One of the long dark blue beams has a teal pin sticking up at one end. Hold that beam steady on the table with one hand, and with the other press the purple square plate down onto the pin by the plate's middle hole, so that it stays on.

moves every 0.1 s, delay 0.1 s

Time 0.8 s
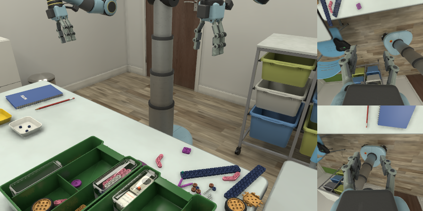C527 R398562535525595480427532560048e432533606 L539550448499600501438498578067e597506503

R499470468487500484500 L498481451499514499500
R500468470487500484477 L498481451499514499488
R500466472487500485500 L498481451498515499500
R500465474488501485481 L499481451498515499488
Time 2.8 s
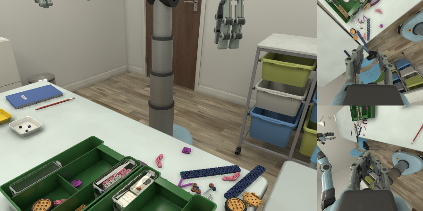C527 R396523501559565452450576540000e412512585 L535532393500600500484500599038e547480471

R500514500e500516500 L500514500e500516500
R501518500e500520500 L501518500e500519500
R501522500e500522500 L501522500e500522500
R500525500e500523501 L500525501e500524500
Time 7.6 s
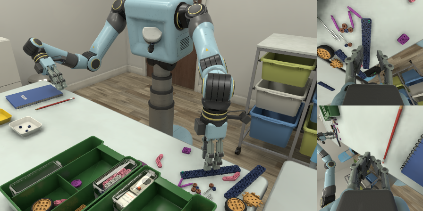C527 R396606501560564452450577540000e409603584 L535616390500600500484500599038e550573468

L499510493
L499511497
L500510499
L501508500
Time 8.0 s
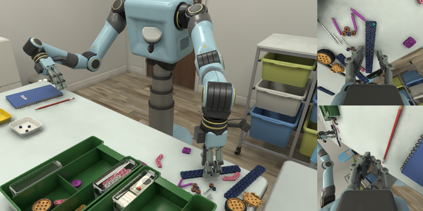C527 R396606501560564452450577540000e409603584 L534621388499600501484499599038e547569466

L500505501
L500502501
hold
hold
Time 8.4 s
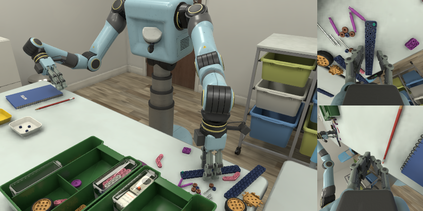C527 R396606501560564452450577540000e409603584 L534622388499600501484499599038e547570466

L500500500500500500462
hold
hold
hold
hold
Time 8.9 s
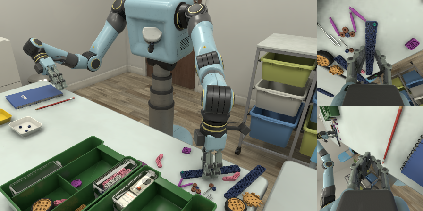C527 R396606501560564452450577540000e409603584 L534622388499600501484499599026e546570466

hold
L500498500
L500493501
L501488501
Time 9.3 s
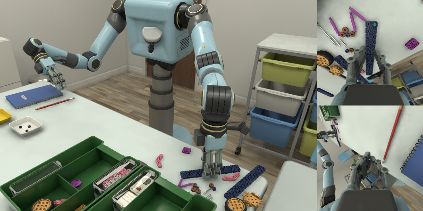C527 R396606501560564452450577540000e409603584 L534622388499600501484499599025e546570466

L501484501
L501483503
L501484509
L501487514
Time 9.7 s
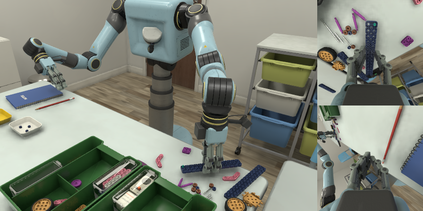C527 R396606501560564452450577540000e409603584 L534616388499600501484499599025e548570466

L501490515
L501493512
hold
L500500502
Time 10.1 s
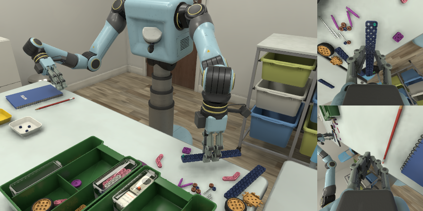C527 R396606501560564452450577540000e409603584 L535612393499600500484500599025e553575469

hold
hold
R500497501 L500497500
R500490500499500501500e501491501 L500490500e499491501
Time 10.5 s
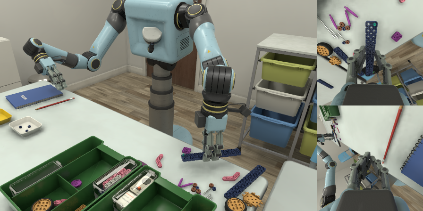C527 R396606501560564452450577541000e409603584 L535612394499600501484499599025e553575469

R500481500e502481501 L500481500e499480501
R501474501e501474500 L500474501e499474502
R501474501e501474500 L500473501e499474501
R500476500e501475500 L500476500e498475501
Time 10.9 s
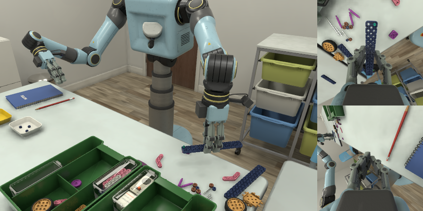C527 R396598501559564451450577540000e409596584 L535603394499600501484499599025e553568469

R500481500e501477501 L500481500e498476502
R500489501e503481502 L501489501e499481503
R500497501501500500500
hold
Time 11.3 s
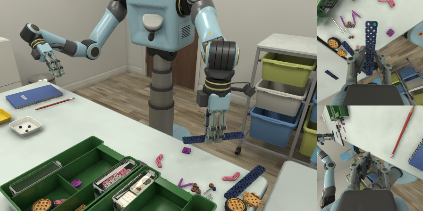C527 R396591501559564452450577540000e410587584 L535597394499600501484499599025e552558469

hold
hold
hold
L491500502500495500500
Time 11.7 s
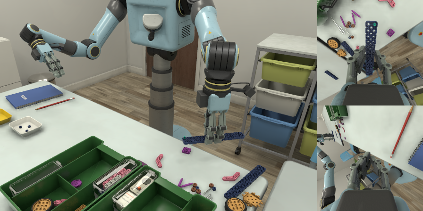C527 R396592501559565452450576541000e410586584 L535597394499600501484499599025e552558470

L482502503500490500500
L475502504500486500500
L472502505500484500500
L469503506500482500500
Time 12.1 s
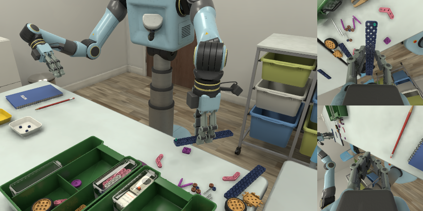C527 R396591501559565452450576541000e410586584 L527598396499600501469499595025e548559470

L468504506500482500500
L467504506500482500500
L467503507500481501500
L467503508500481501500
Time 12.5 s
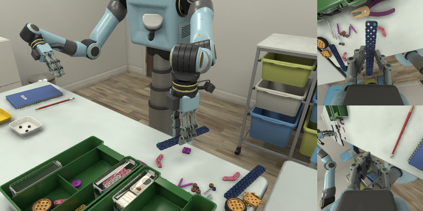C527 R396591501559565452450576541000e410586584 L513600398499600501445499583025e540561471

L468503509500481500500
L468503510500482500500
L469502512500482500500
L469502513500481500500
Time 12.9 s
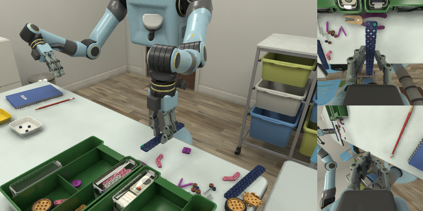C527 R396591501559565452450576541000e410586584 L500601403499600501424499565025e532562473

L470503515500481500500
L470503516500481501500
L471502517500481501500
L471502517501482500500
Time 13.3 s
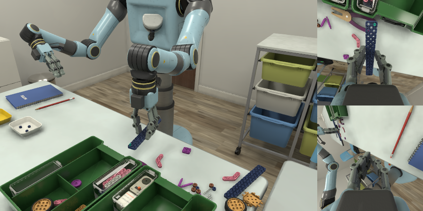C527 R396591501559565452450576541000e410586584 L487603409499600500409499541025e524565477

L471503517501482500500
L471503517500481500500
L472502518500481501500
L472502518500481500500
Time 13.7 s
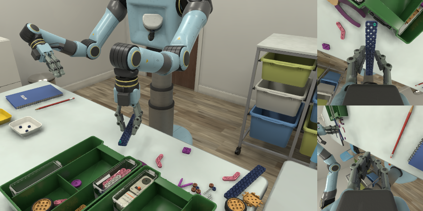C527 R396591501559565452450576541000e410586584 L475604417499600500401499514025e517567481

L471502517500482500500
L471502517500482500500
L471502517500481501500
L472502518500481501500
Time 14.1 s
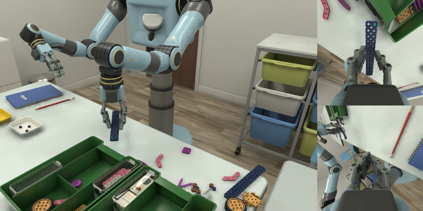C527 R396591501559565452450576541000e410586584 L463605424499600500401499487025e509568486

L471503519500482500500
L469505523500486500500
L467506528500491500500
L466509535500495500500
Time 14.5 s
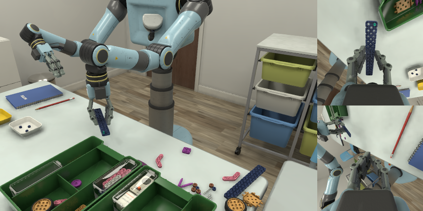C527 R396591501559565452450576541000e410586584 L450607433499600500407499464025e501569491

L466510539
L468512541
L472513538
L477514532
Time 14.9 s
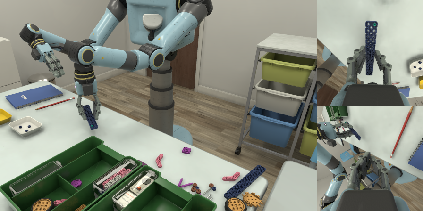C527 R396591501559565452450576541000e410586584 L437612450499600500408500461025e493572502

L482514525
L488515517
L492514509
L496508503
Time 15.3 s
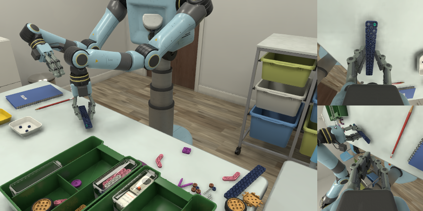C527 R396591501559565452450576540000e410586584 L430618459500600500408500461025e489575511

L499502501
hold
hold
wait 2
L500501500
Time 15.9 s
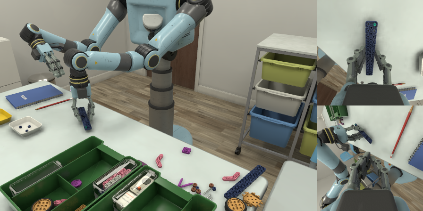C527 R396591501559565452450576541000e410586584 L429619460499600500408499461025e489575511

L500503500
L500504500
L501505500
L501505500
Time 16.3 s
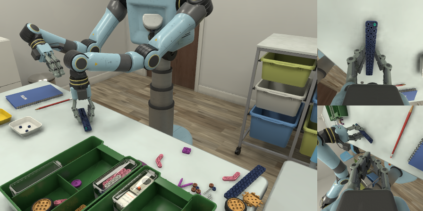C527 R396591501559565452450576541000e410586584 L429621460499600500408500461025e489575511

L500505501
L500504501
L500499501
hold
hold
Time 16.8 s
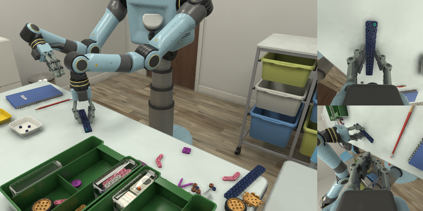C527 R396591501559565452450576540000e410586584 L429622460499600500408500461025e489575511

hold
hold
hold
L500500500500500500513
hold
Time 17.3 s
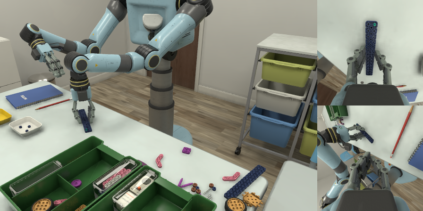C527 R396591501559565452450576541000e410586584 L429622460499600500408500461025e489575511

hold
hold
L502496500
L503487499
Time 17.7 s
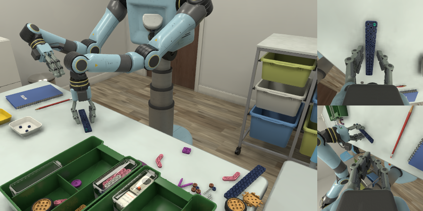C527 R396591501559565452450576540000e410586584 L429622460499600500408500461038e489575511

L506480494500499500500
L512477487500498500500
L519480477500496500500
L526487467500492500500
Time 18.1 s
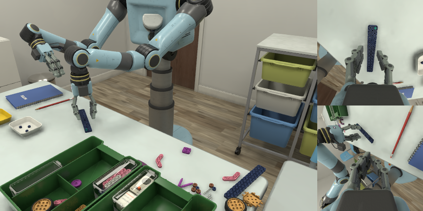C527 R396591501559564452450576540000e410586584 L432615457499600500408499460038e490574509

L532494462500489500500
L537497462500488500500
L541498464500489500500
L545499469500488500500
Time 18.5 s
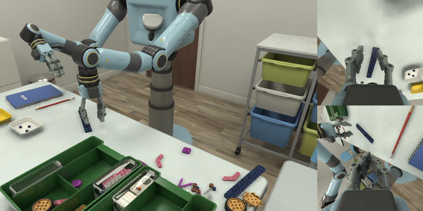C527 R396591501559565452450576540000e410586584 L444612442499600500415499448038e497573499

L548500473500488500500
L550499476500488500500
R504501497 L550499477500488500500
R512506488 L550500478500488499500
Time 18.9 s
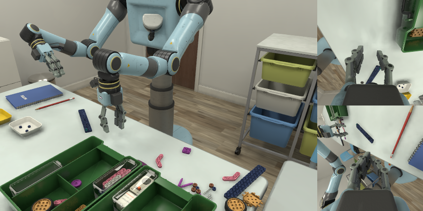C527 R396591501559565452450576540000e410586584 L464611429499600500425499434038e510575490

R521511478 L550500478500489499500
R527515471 L551500480500489500500
R531517467 L553499483500488500500
R533518465 L554499488500488499500
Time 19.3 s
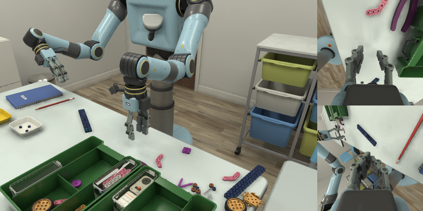C527 R404596493560564452450577540000e417586578 L485612419499600500438500422038e525577484

R534518464 L553499492500488499500
R532519466 L551500497500489500500
R530518469 L547501499500490500500
R525517474 L541503499500492500500
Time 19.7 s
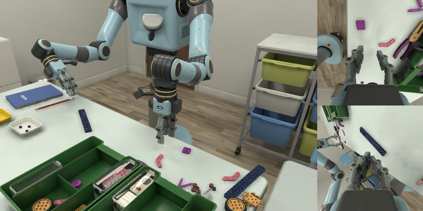C527 R417604477560564453450576540000e427584569 L507612415499600500452500412038e543578482

R518517480 L532505499500495500500
R511517488 L522508498
R506514494 L513509498
R502507498
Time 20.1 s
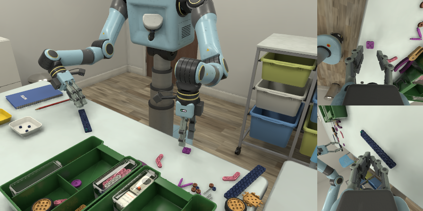C527 R426611468560564452450576540000e431581564 L521614414499600500459499409038e556579482

hold
hold
hold
R500500500
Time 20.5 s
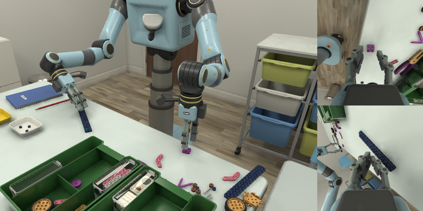C527 R426613467559565452450576541000e432581564 L522615414499600500459500409038e557579483

hold
L501500501
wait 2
R501504499 L500505499
R502508498 L500510499
